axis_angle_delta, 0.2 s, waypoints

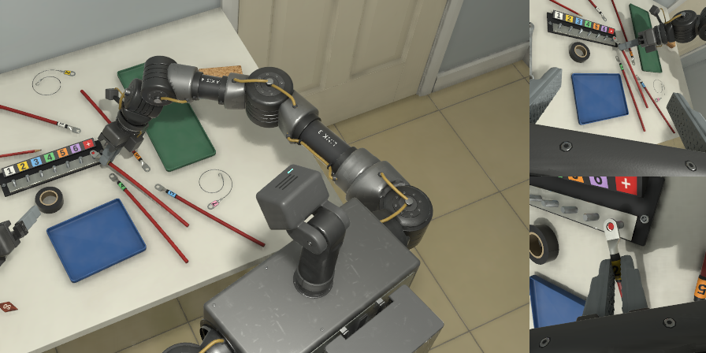R 687 33 843, 15 47 -87, 22 -87 -44, 9. L 515 340 1102, 52 -66 -54, -50 -75 43, 110. Base. Camera -344 534 2458, 39 -39 -83, -64 -77 6

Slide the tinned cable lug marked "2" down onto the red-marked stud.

right position: -0.1 0.1 -0.3; rotation: -0.15 0.94 0.32 0.2; gripper: 0.0
left position: 0.0 0.0 0.0
